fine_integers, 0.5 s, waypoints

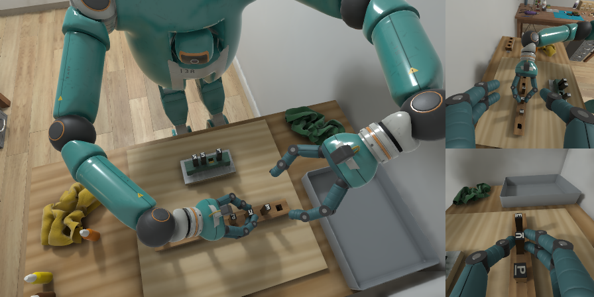R 624 -40 937, 8 84 -53, 100 -9 0, 10, tips 0 -14 146, 12 14 147, -12 13 147. L 642 8 1121, 0 -76 -65, -100 0 0, 65, tips 0 42 145, 12 -40 147, -12 -41 146. Base. Camera 722 -161 1551, -42 18 -89, 36 93 3
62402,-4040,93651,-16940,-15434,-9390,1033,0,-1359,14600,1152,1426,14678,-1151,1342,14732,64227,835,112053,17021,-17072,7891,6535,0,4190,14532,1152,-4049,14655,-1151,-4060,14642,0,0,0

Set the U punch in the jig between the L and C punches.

62401,-4041,94821,-16838,-15476,-9254,0,0,101,13927,1151,427,14279,-1151,120,14211,64157,808,112003,17020,-17073,7892,6544,0,4170,14532,1152,-4084,14658,-1151,-4095,14645,3,28,-1
